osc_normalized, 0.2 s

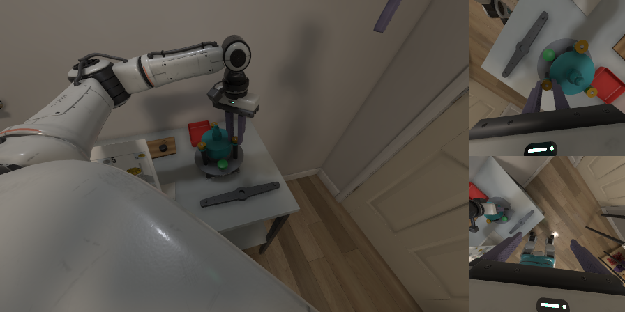R 439 -31 1335, 0 0 -100, 0 -100 0, 128. L 474 277 996, 0 0 -100, -14 99 0, 25. Base. Head 35 48. Camera 135 45 1363, 55 38 -74, 57 -82 0

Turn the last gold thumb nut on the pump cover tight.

[0.000, 0.000, 0.000, 0.000, 0.000, 0.000, -1.00, 0.000, 0.000, 0.000, 0.000, 0.000, -0.063, 0.78, 0.000, 0.000, 0.000, 0.000, 0.000]
